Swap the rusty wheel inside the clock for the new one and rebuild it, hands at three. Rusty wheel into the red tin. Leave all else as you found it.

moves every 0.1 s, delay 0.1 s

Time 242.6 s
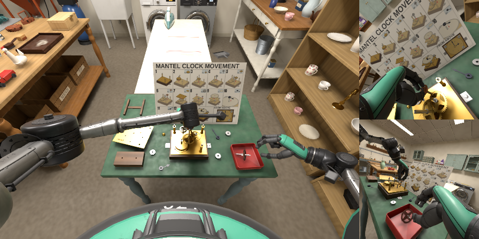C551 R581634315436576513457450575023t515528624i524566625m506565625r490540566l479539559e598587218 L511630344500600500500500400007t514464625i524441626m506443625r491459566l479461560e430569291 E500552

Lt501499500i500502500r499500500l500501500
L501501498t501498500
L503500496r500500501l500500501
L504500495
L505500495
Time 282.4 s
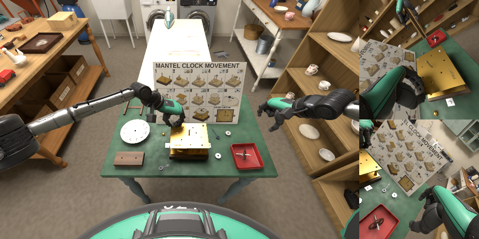C551 R582612334500600500475499597039t515509624i515584625m506543574r490541566l479539560e626539239 L494627344500600501400500494017t514471624i524438625m506439625r490457556l478459551e413564288 E500552

L500500499499554500500t501489497i499506498m500506498
L500500499499539500500t500495499i500503499m500502499
L500499500500518500500t500501500i500499500m500499500
L499500500500488501500i500498500
L499500500500463501500t500501500i500498500m500498500e464504485
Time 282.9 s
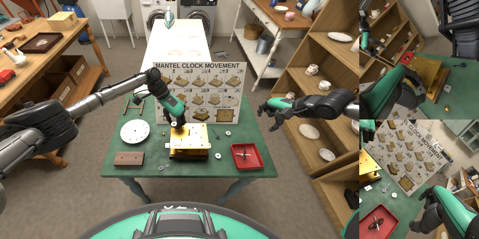C551 R582612334499600500475499597039t515509624i515584625m506543574r490541566l479539560e626539238 L494627343501600500415501553020t514473624i524437625m506438625r490457556l478459551e425563293 E500552

L498500499501448500500t500502500i500497500m500497500
L499500500501445500500t500504500i500495500m500495500
L500500500501447499500t500503500m500496500
L501500500501451499500t500501500i500496500m500497500e479512478
L501500499501452499500m500499500
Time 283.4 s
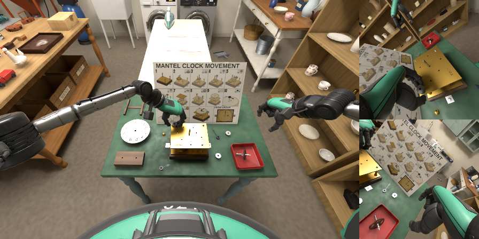C551 R582612334500600501474499597039t515509624i515584625m506543574r490541566l479539560e627540239 L494628343499600499407499462029t514476624i524432625m506432625r490457556l478459551e408565283 E500552

L501500500501451500500
L501500501501450500500m500501500
L501500501501448500500i500500501
L500500501501445500500
L501500501501443500500
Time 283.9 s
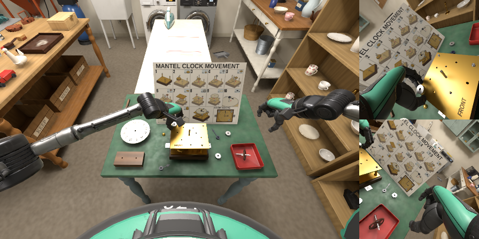C551 R582612334500600501474499597039t515509624i515584625m506543574r490541566l479539560e626540239 L494628343500600499461499408029t514476624i524432625m506433625r490457556l478459551e412576277 E500552

L501499501501443501500i500501500
L501499501501443501500
L501499500501443501500t501498500i500504499m500502500r500503510l501502508e556512506
L501500499501443501500t501495500i500506500m500504500
L500499500501446502500
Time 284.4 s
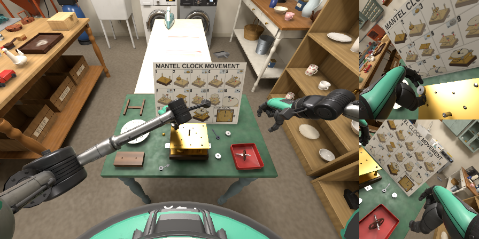C551 R582612334500600500475499597039t515509624i515584625m506543574r490541566l479539560e626540239 L494628344502600500556499417026t514475624i524434625m506434625r490459561l479460555e437585278 E500552

L500500499500465502500t500496500i500504500m500504500
L501499499500485501500t501501500i500506500m500504500l500500501
Lt501498500i499503500m500501500
L500500500500503500500t502492498i499504498m500503498r500500499l500500499
L500500500499522500500t501486496i498506497m500505497r500500497l500500497e477500500
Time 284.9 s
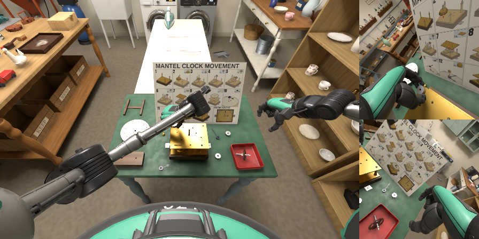C551 R582612334500600500475499597039t515509624i515584625m506543574r490541566l479539560e626540239 L494628344500600500584500446020t515473624i524438626m506437626r490460566l479461560e447585279 E500552

L500500500499542500500t501488497l501500497
L499500499500554500500t500491498i499505499m500504499r500500497
L499500499500557500500t500490497i499506498m500505498r500500497l501499498e442491496
L499500499500557500500t500488497l500500498
L499500500500557500500i499507498m500506498r500500497l500500498
